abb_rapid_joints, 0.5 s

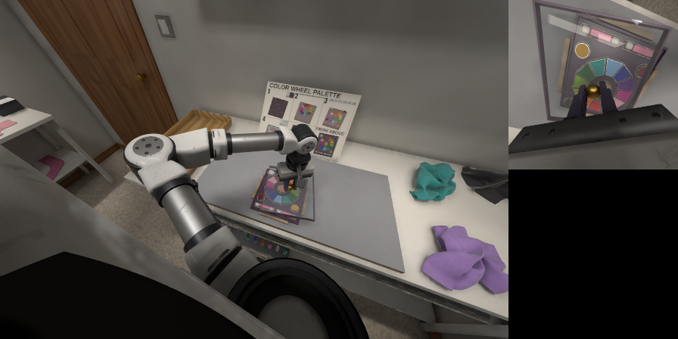R joints -75 99 92 125 84 83 93, 628 86 843, 0 -1 -100, -61 79 -1, 23. Torso joints 571. Base. Camera 239 36 1360, 59 30 -75, 46 -89 0
MoveAbsJ [-75.0,98.5,92.2,124.5,84.0,83.0,93.3], vmax, fine, tool0;
g_MoveTo 23.0;
Set_torso [571.5];
Set_base [0.0,0.0,0.0];

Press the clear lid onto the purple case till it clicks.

MoveAbsJ [-78.2,97.5,93.7,123.6,85.8,82.7,106.1], vmax, fine, tool0;
g_MoveTo 14.0;
